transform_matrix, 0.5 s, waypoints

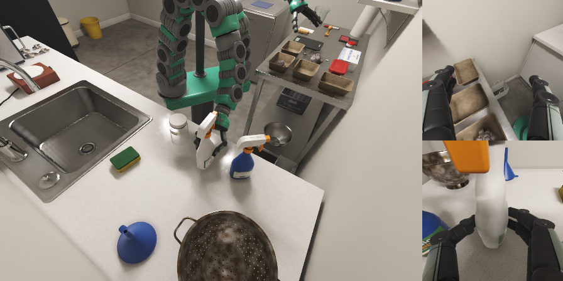R 621 -245 86, 61 -65 -45, -74 -68 -1, 44, tips 0 -31 145, 12 31 146, -12 30 146. L 233 474 293, 84 9 -53, 5 -99 -10, 126, tips 0 75 145, 12 -74 147, -12 -74 147. Camera 996 -427 659, -56 29 -78, 41 91 5
right matrix: 0.301 -0.736 0.607 0.621 -0.339 -0.677 -0.653 -0.245 0.891 -0.009 -0.454 0.086; gripper: 0.044; thumb: 0.000 -0.031 0.145; index: 0.012 0.031 0.146; middle: -0.012 0.030 0.146
left matrix: 0.534 0.049 0.844 0.233 -0.054 -0.994 0.093 0.474 0.844 -0.095 -0.528 0.293; gripper: 0.126; thumb: 0.000 0.075 0.145; index: 0.012 -0.074 0.147; middle: -0.012 -0.074 0.147

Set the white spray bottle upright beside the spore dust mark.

right matrix: 0.310 -0.735 0.603 0.589 -0.334 -0.678 -0.655 -0.218 0.890 0.002 -0.456 0.078; gripper: 0.030; thumb: 0.000 -0.002 0.134; index: 0.012 0.007 0.139; middle: -0.012 0.006 0.139
left matrix: 0.533 0.050 0.844 0.233 -0.054 -0.994 0.093 0.475 0.844 -0.095 -0.527 0.294
